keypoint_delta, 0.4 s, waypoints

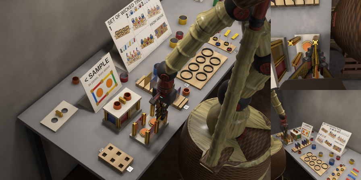R 147 1295 1036, 0 100 0, 81 0 -59, 2. Base. Camera 1398, 2 74 68, 100 -2 0

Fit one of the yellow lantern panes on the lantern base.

R501509500502500497495500502 B500500500
